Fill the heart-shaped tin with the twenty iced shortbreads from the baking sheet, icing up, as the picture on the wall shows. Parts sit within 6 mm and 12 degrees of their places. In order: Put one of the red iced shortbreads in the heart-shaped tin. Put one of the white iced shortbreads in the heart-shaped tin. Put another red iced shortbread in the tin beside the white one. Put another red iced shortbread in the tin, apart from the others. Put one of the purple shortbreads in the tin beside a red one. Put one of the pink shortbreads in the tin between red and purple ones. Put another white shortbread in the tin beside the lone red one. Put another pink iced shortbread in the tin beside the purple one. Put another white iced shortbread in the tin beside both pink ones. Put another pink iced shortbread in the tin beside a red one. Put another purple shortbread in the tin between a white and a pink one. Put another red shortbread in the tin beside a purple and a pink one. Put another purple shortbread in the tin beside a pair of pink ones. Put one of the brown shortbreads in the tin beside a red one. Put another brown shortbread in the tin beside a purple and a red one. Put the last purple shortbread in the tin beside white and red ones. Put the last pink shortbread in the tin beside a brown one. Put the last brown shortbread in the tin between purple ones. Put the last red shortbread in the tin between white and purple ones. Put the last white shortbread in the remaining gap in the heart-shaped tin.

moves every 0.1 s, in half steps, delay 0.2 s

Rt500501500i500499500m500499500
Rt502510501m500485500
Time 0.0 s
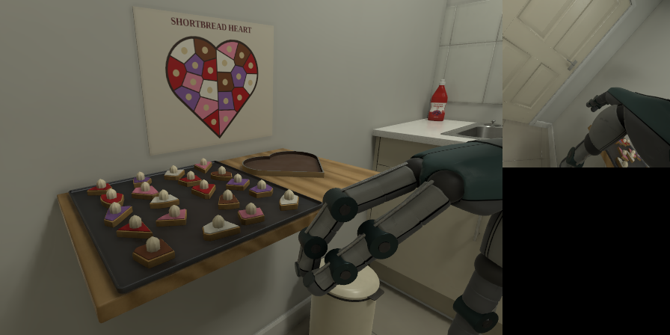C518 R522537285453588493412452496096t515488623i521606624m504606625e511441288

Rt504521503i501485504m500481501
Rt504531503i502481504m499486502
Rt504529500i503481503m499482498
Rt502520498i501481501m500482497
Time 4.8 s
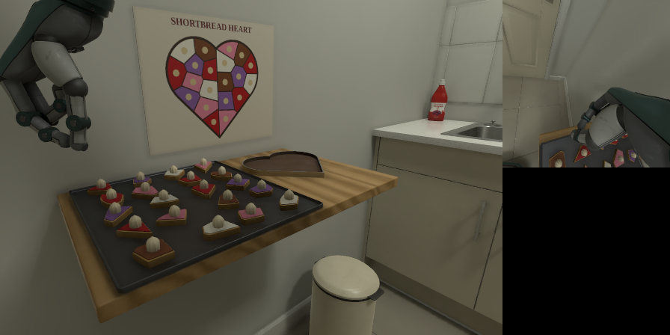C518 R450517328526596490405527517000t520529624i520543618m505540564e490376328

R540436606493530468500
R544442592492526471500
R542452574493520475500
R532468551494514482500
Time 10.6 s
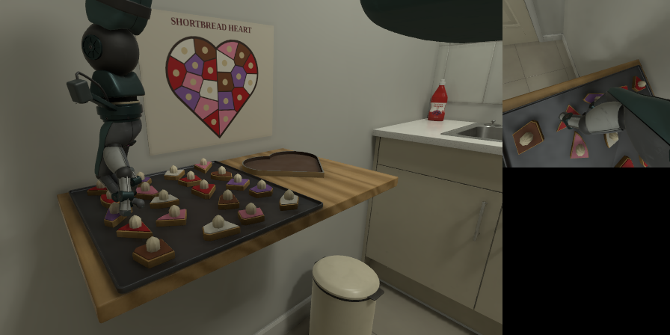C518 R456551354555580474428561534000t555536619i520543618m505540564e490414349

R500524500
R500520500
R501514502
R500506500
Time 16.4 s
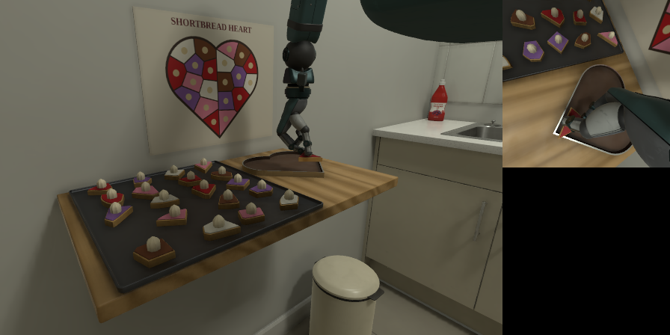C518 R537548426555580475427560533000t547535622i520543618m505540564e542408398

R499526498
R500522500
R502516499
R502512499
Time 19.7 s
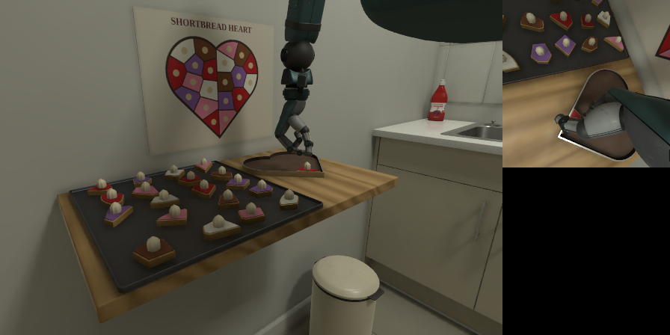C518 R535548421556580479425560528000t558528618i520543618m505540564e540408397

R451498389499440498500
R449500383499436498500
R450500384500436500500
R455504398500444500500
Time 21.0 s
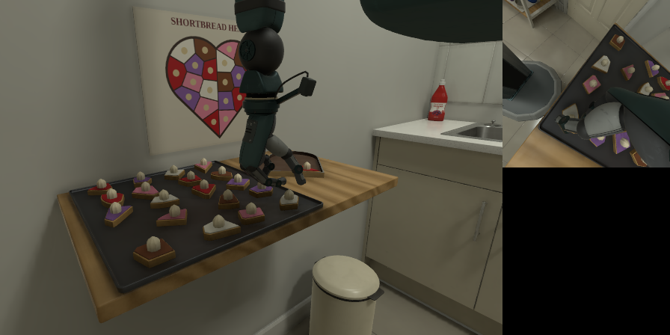C518 R514551377552580530431560460000t558528618i520543618m505540564e509403373

Rt501492499
Rt498507500
Rt497511500
Rt497512501
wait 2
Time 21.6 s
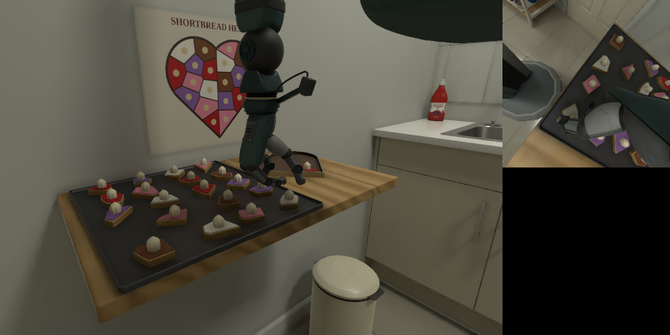C518 R514551378552580530431560460000t557529618i520543618m505540564e509403373

Rt500500501
hold
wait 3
R498508501t500498500
R498516501
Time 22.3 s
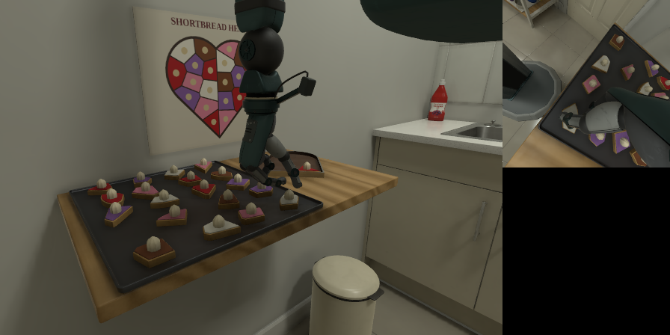C518 R514551378552580530431560460000t555537620i520543618m505540564e509403373

R499522498
R499524498t500498500
R500520500
R501514502
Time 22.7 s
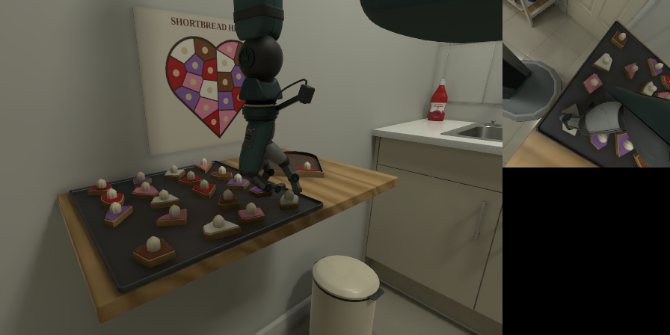C518 R514554377552580530431560460000t555535620i520543618m505540564e508406374

hold
R500502500t500501500
hold
hold
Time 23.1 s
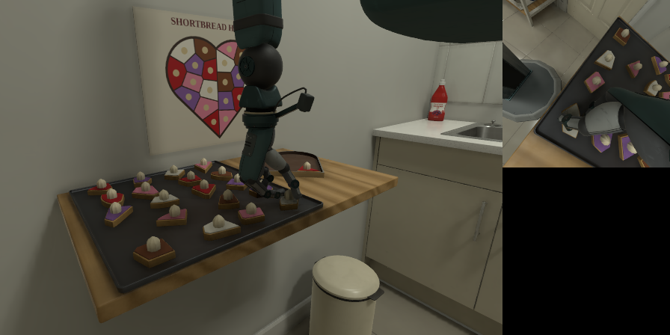C518 R514557378552580530431560460000t555534620i520543618m505540564e507409375

Rt496499501
Rt496498501
Rt496500501
Rt496501501
Rt496502501
Rt496502501
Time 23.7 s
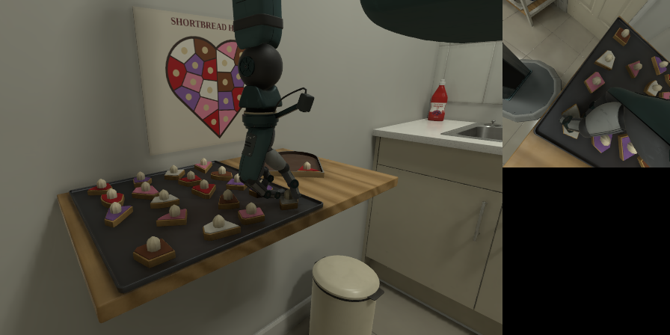C518 R514557378552580530431560460000t551533621i520543618m505540564e507409375

Rt496503501i500501501
hold
Rt497504500
Rt497503500i500501500
hold
Rt498502500
hold
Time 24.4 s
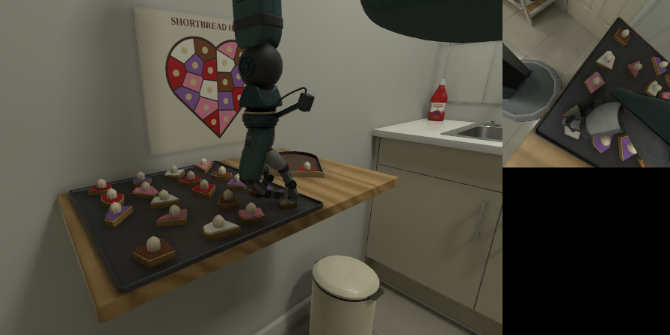C518 R514557378552580530431560460000t548535622i520543618m505540564e507409375

hold
R500500500
R500498500
R500494500
R500486500
R500478500i500499499
R500468500i500499500
R498462501
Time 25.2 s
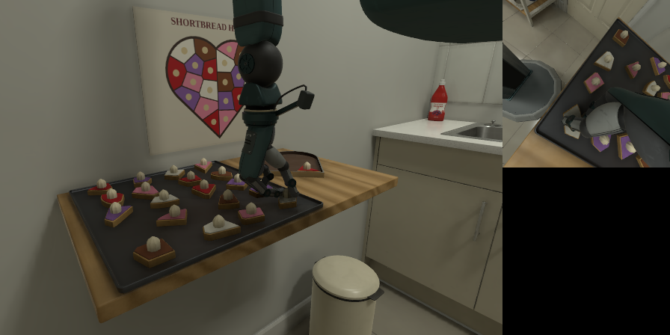C518 R514555378552580530431560460000t548535622i520544618m505540564e507408374

R497466512i500499500
R494472528i500498499
R488480550t498502500
R484488571
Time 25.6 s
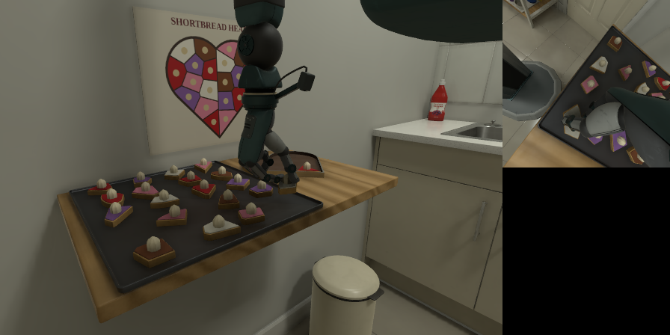C518 R514548378552580530431560460000t548535622i520544618m505540564e511401372

R478494588
R474498599
R475500604
R475500604
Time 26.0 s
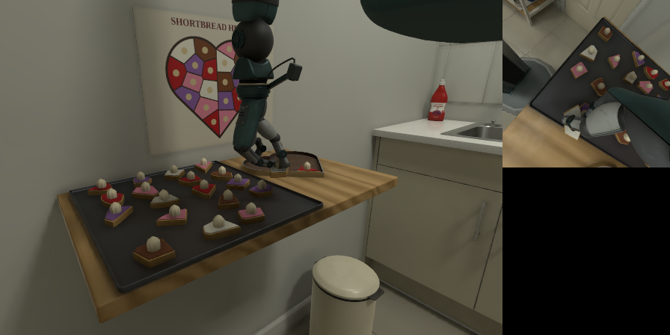C518 R510545393552580530431560460000t548536622i520543618m505540564e516400377

R475500604501498502500
R475500604
R475500604
R475500601
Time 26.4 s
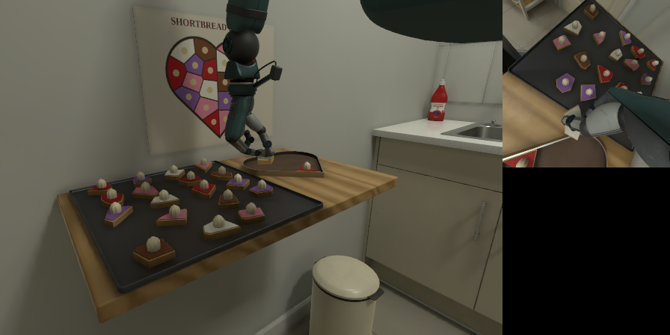C518 R505545415552580530431560460000t548536622i520543618m505540564e519406384

R478502588
R481506573
R488512553
R493516533
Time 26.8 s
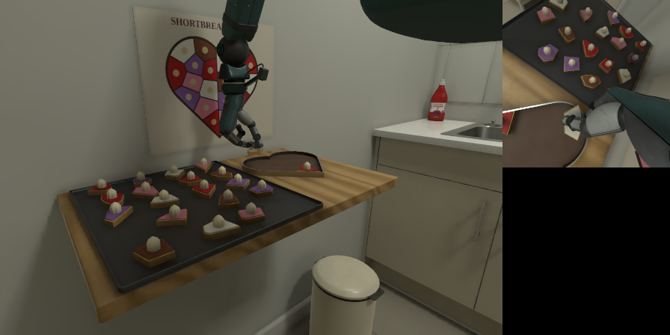C518 R500545436552580530431560460000t548536622i520543618m505540564e521416391

R495510517
hold
hold
hold
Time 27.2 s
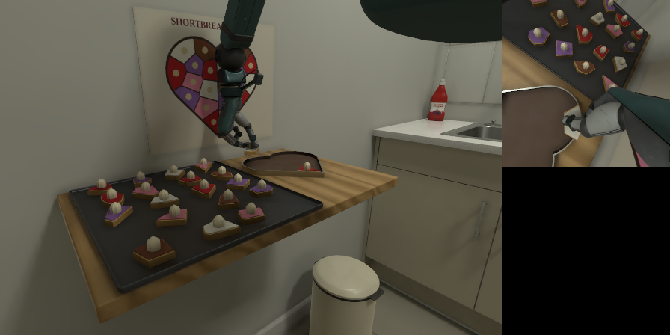C518 R498548444552580530431560460000t548536622i520543618m505540564e521423394

R500508497500498500500
R499516496
R499522496500498500500
R499524498
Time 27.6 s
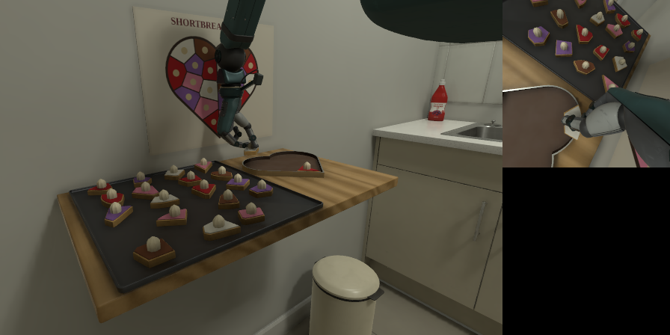C518 R498548444552580531431560460000t548536622i520543618m505540564e521423394

R500524500
R500522500
R498518501
R496514501
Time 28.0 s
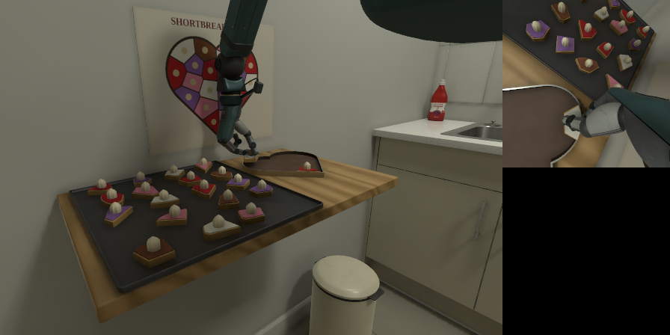C518 R497553444552580531432560459000t548536622i520543618m505540564e520427395

R498508501
R500504500
R500502500
hold
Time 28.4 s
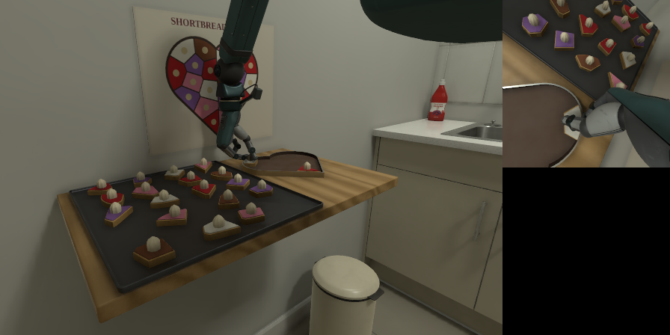C518 R497556444552580531432560459000t548536622i520543618m505540564e519430395

hold
Rt503499499i500501500
hold
Rt503499499
Rt503499499
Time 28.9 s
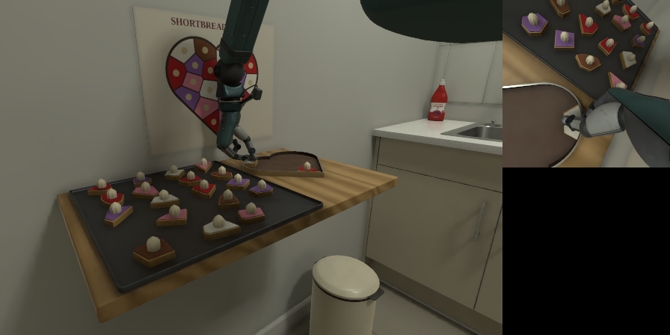C518 R497556444552580531432560459000t549535621i520543618m505540564e519430395

Rt503499499i500499500
hold
Rt502499499
Rt500499500
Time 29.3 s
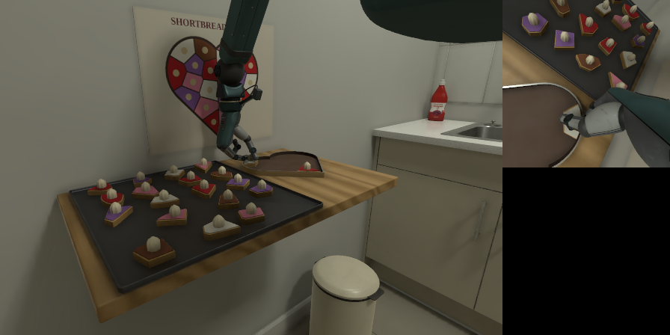C518 R497556444552580531431560459000t553534620i520544618m505540564e519430395

Rt500499500
Rt501498500
Rt501498500
hold
Rt503495499
R498498501
R500494503
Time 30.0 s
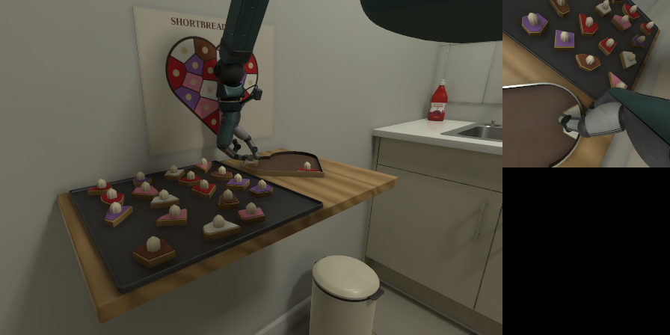C518 R497556444552580531431560459000t555531619i520543618m505540564e519430395

R500488503
R500480500
R500470500
R497466500
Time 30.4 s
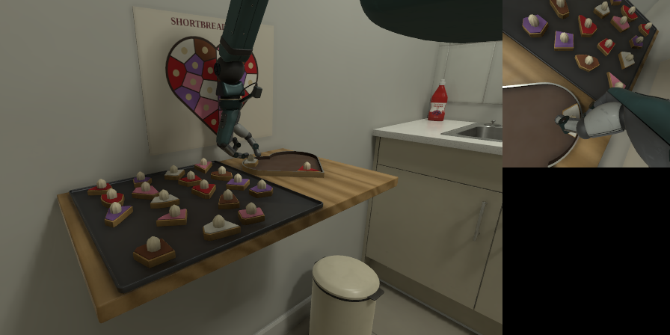C518 R497555444552580531431560459000t558527618i520543618m505540564e520429395

R490474490500498500500
R478482479500494500500
R462488461499490498500
R446492448500486500500
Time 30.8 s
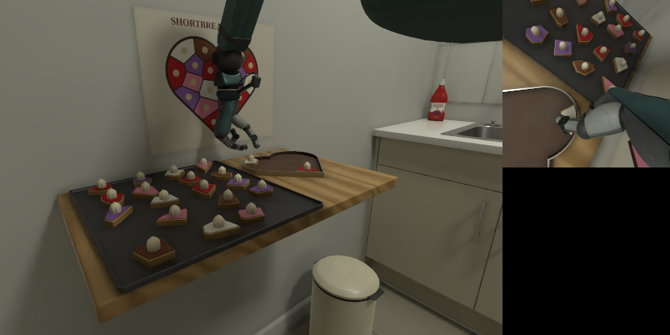C518 R495549443551580532432560458000t558527618i520543618m505540564e520424394

R433496433500484500500
R424498425500482500500
R421500422500480500500
R420500420500480500500
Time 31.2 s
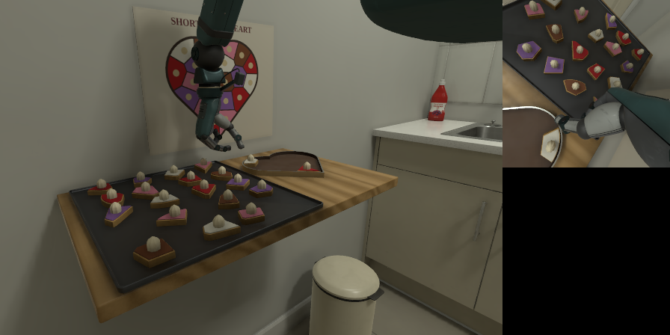C518 R483547431547580537437560451000t558527618i520543618m505540564e513421387

R421500422500482500500
R421500422500482500500
R421500422500480500500
R421500422500480500500
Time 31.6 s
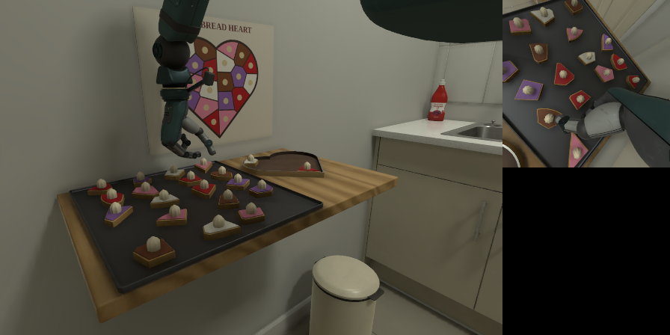C518 R465547415542580543444560443000t558527618i520543618m505540564e503420377

R420500423500480500500
R421502422500480500500
R421502422500480500500
R422500424500480500500
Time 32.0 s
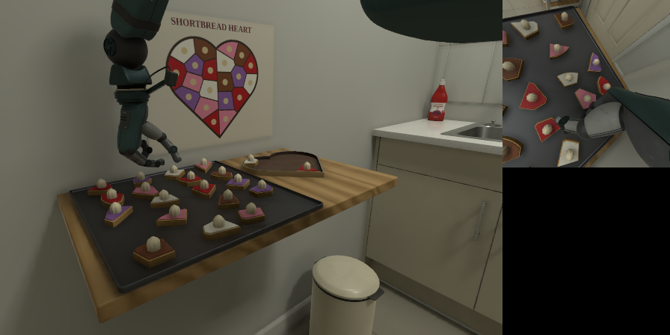C518 R448547398535580549454560435000t558527618i520543618m505540564e494423366

R431502432500484500500
R444506445500486500500
R459514461500490500500
R476520476501494502500
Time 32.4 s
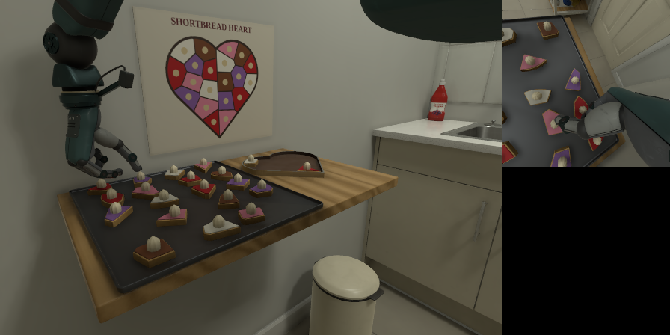C518 R432548382528580553463560429000t558527618i520543618m505540564e487429355

R489514489501496502500
hold
R501500502500500500500
hold
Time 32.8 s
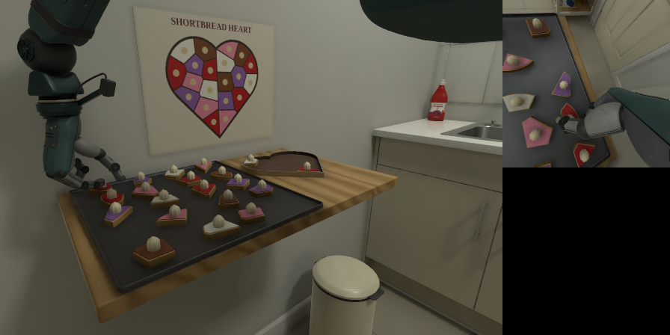C518 R427550378526580555466560428000t558527618i520543618m505540564e485435351

Rt501485499
Rt499500500
Rt497513500
Rt497518500
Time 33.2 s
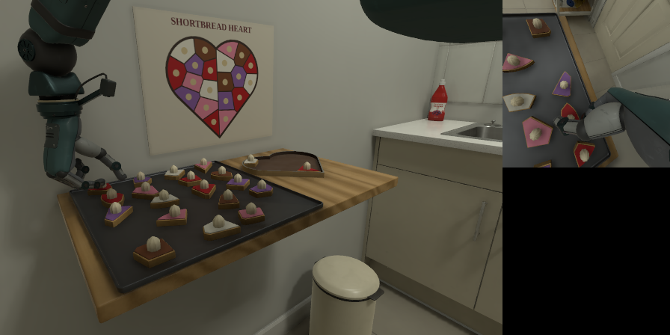C518 R427551378526580554466560428006t558521618i520543618m505540564e485435351

hold
Rt500504500
hold
hold
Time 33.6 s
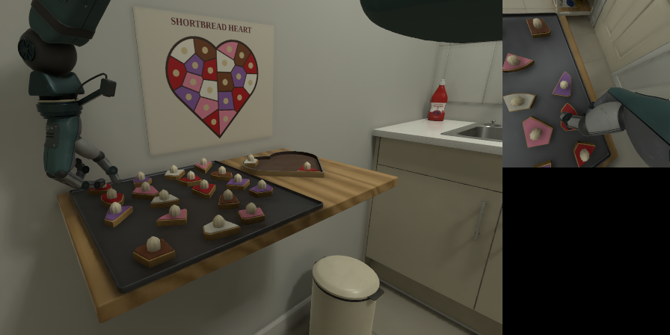C518 R427551378526580554466560428000t555537618i520543618m505540564e485435351

Rt500499501
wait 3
R500508500t500498500
R501516502
R501522502
R498524501t500498500
R500520500t500499500
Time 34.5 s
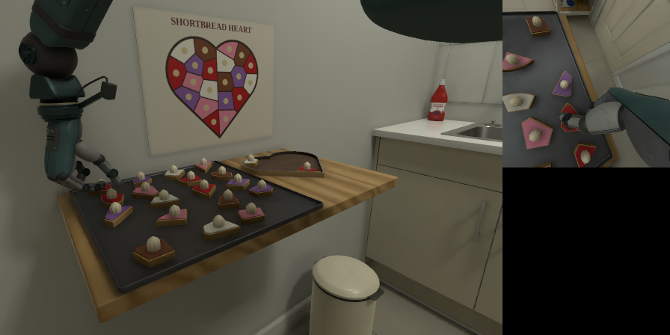C518 R427552378526580554466560428000t555535619i520543618m505540564e485437351

R500514500
Rt500501500
hold
Ri500501500
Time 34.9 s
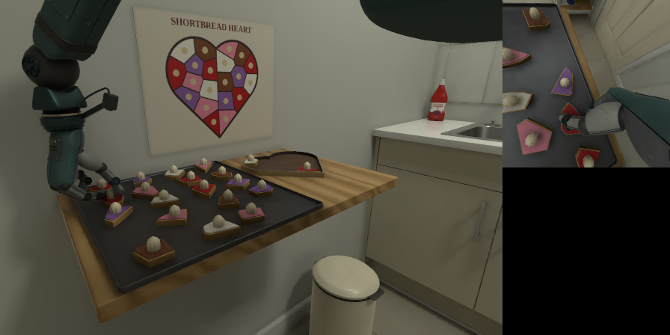C518 R427556378526580554466560428000t555533619i520543618m505540564e485440351

hold
Rt496499501
Rt496498501
Rt496500501
Rt496501501
Rt496502501i500499500
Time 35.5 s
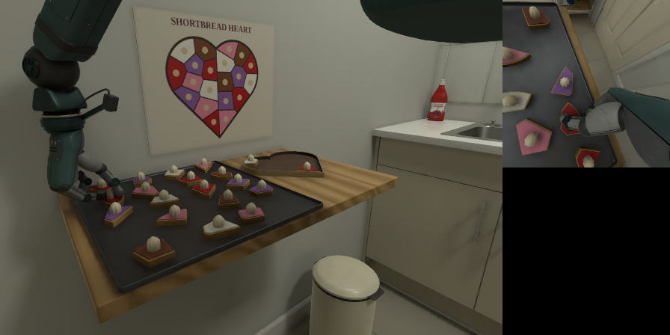C518 R427557378526580554466560428000t553534620i520543617m505540564e485441351

Rt496502501
Rt496502500
R500502500t496503500
Rt497504500i500501500
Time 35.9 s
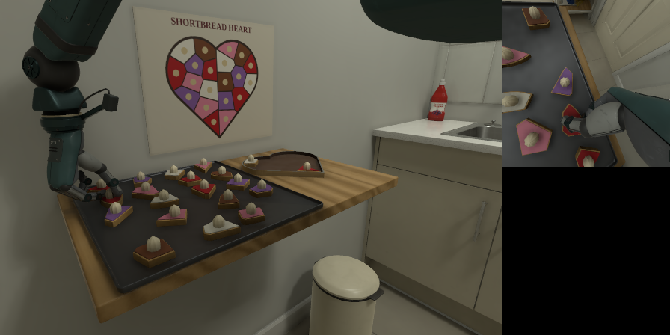C518 R427557378526580554466560428000t548534621i520543618m505540564e485441351

hold
Ri500502501
Rt498503500
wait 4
R500498500
R500494500
R500488500
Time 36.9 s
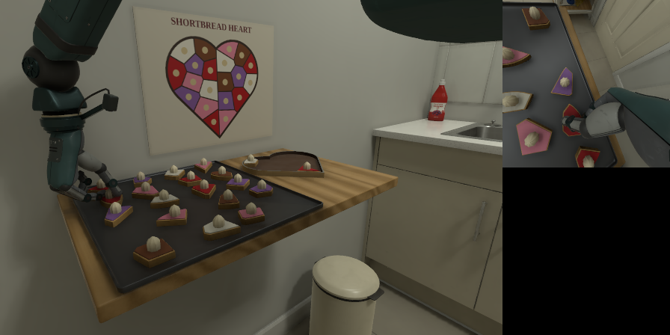C518 R427557378526580554466560428000t548535622i520543618m505540564e485441351

R501478502
R501466502
R501462502
R509464508
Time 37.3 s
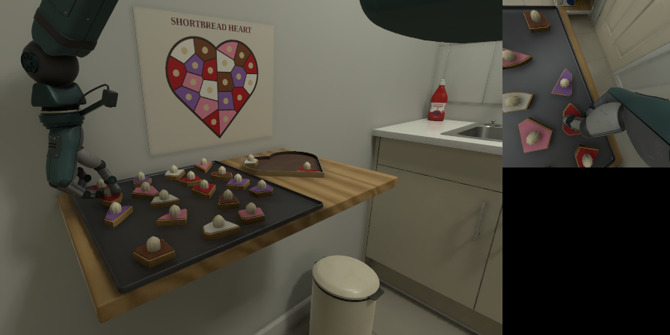C518 R427555378526580554466560428000t548536621i520545619m505540564e485438351

R522472516
R541480529500502500500
R558486541
R571494551499502498500
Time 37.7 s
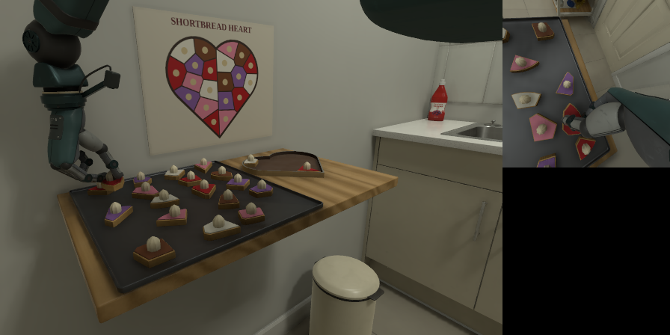C518 R429547380525580555466560428000t548536621i520545619m505540564e486430352

R580498557499504498500
R582500560
R584500559500502500500
R584500559500502500500
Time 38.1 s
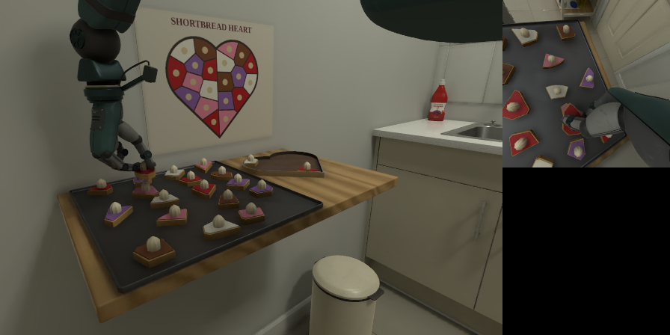C518 R441545389527580554465560428000t548536621i520545619m505540564e491421359

R582498560500504500500
R582498560
R585498560
R584500559499502498500
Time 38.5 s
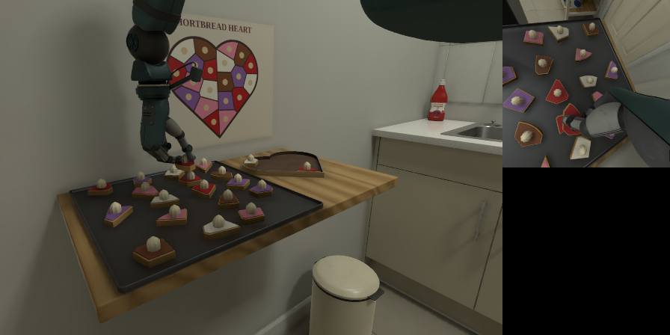C518 R462545403528580553463560429000t548536621i520545619m505540564e499415369

R582500560500504500500
R582500560500504500500
R581500558
R574502552500502500500
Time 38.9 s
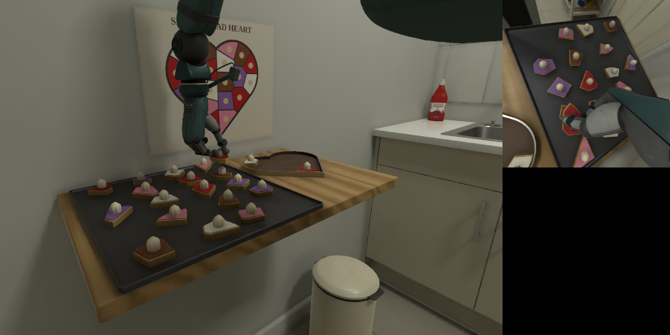C518 R480545416529580553462560430000t548536621i520545619m505540564e508412378

R560506544
R542510531500502500500
R528514519
R513510507
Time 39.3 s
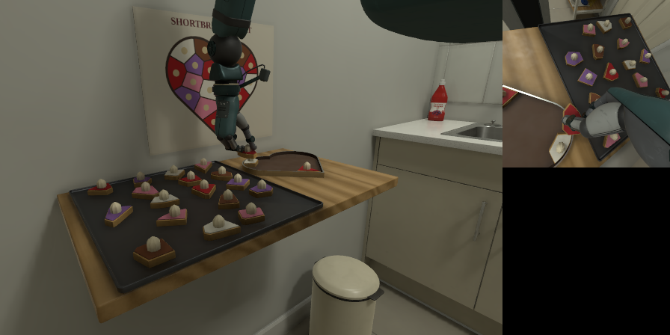C518 R494545426529580553461560430000t548536621i520545619m505540564e517411386

R504504502
hold
hold
R497508500
R497514500500498500500
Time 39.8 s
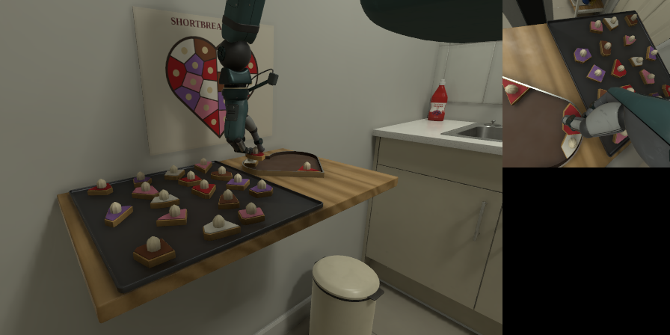C518 R499548430530580552461560431000t548536621i520545619m505540564e519413388

R499520498
R499524498
R502526499
R500522500
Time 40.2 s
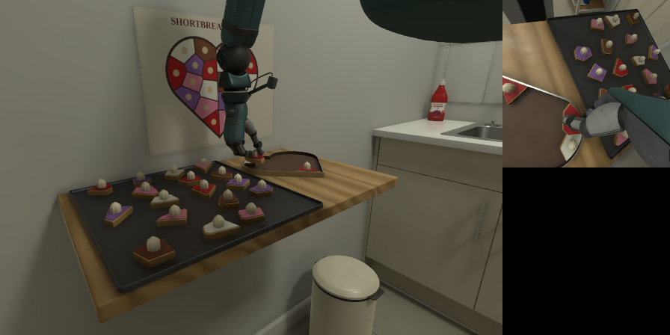C518 R499550430529580553461560430000t548536621i520545619m505540564e518415389

R496516501
R494512502
R496508501
R499506498
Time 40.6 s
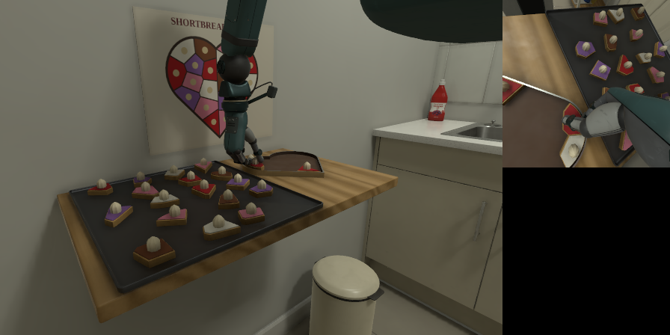C518 R499555430529580553461560430000t548536621i520545619m505540564e517419390

hold
R500502500
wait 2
Rt502499499i500499500
Rt503499498i500498499
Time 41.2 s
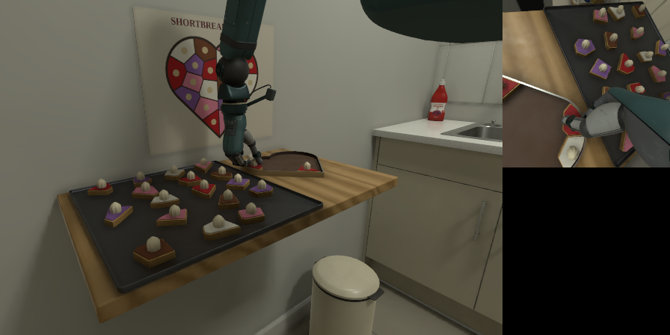C518 R498556430529580553461560430000t548536621i520544618m505540564e517420390

Rt503499499
Rt503499498
Rt503498499
Rt501498500i500501501
Rt501497500
